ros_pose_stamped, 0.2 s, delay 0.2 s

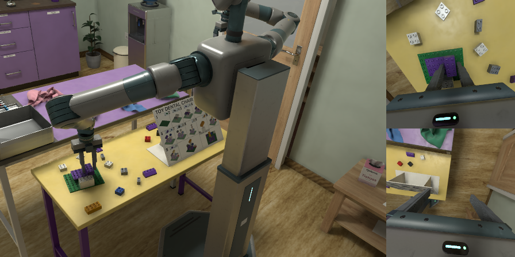R 445 -420 466, 0 0 -100, 0 -100 0, 128. L 430 455 50, 0 0 -100, -23 -97 0, 40. Base. Camera -763 1055 1134, 57 -62 -54, -69 -72 9
right_pose: {position: {x: 0.4445, y: -0.4197, z: 0.4661}, orientation: {x: 1.000, y: 0.000, z: -0.001, w: 0.001}}
right_gripper: {position: 0.1280}
left_pose: {position: {x: 0.4304, y: 0.4546, z: 0.0496}, orientation: {x: -0.994, y: 0.114, z: 0.002, w: 0.001}}
left_gripper: {position: 0.0403}
base: {forward: 0.0000, left: 0.0000, turn_left: 0.000}

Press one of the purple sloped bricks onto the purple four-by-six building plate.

right_pose: {position: {x: 0.4444, y: -0.4198, z: 0.4659}, orientation: {x: 1.000, y: 0.000, z: -0.001, w: 0.001}}
left_pose: {position: {x: 0.4304, y: 0.4534, z: 0.0637}, orientation: {x: -0.994, y: 0.114, z: 0.002, w: 0.000}}
